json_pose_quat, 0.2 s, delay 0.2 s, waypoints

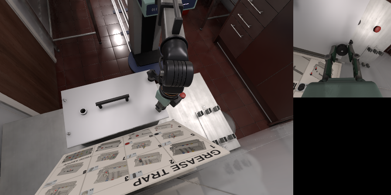R 751 -252 207, 0 -1 -100, -38 92 -1, 33. Camera 931 -418 767, -38 19 -91, 32 95 6
{"arm": {"position": [0.751, -0.252, 0.207], "rotation": [0.001, 0.194, -0.981, 0.004], "gripper": 0.033}}

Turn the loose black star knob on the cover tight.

{"arm": {"position": [0.750, -0.252, 0.208], "rotation": [0.000, 0.155, -0.988, 0.005], "gripper": 0.000}}
